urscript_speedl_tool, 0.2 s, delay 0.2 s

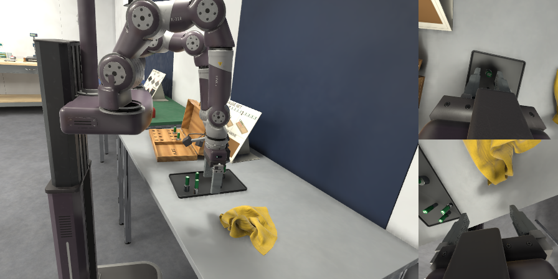R 45 410 753, -1 100 0, 23 0 -97, 94. L 110 462 1067, 38 91 17, 38 1 -93, 36. Base. Camera 562, 3 34 94, 100 -9 0

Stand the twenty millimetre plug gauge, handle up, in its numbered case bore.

speedl(in_tool([0.000, 0.000, 0.000, 0.00, 0.00, 0.00]), a=5) # right
rq_move(0) # right
speedl(in_tool([0.000, 0.000, 0.000, 0.00, 0.00, 0.00]), a=5) # left
rq_move(158) # left
set_base([0.000, 0.000, 0.00])
